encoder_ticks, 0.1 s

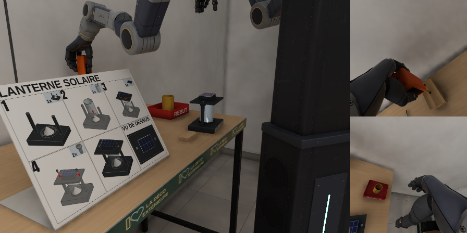R joints 3 68 -13 76 19 -104 1, 621 -117 482, 0 0 -100, 95 30 0, 90, tips 15 -5 124, 21 99 125, 4 99 125, -13 100 122, -28 99 105. L joints 11 48 10 55 -17 -67 18, 668 392 240, 2 -2 -100, -82 -58 0, 36, tips 16 -20 125, 22 -71 125, 5 -71 125, -12 -65 121, -28 -67 109. Torso joints 806. Base. Camera -513 434 352, 91 -33 -26, -34 -94 0
2078,2817,1899,2914,2268,862,2055,90,15,-5,124,21,99,125,4,99,125,-13,100,122,-28,99,105,2169,2597,2162,2678,1857,1287,2248,36,16,-20,125,22,-71,125,5,-71,125,-12,-65,121,-28,-67,109,806,0,0,2048

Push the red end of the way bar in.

2079,2817,1899,2915,2269,862,2055,89,15,-5,124,21,99,125,4,99,125,-13,99,122,-28,99,105,2170,2584,2161,2653,1853,1324,2258,21,20,-52,115,22,-52,119,5,-60,121,-12,-65,121,-27,-67,109,806,0,0,2048
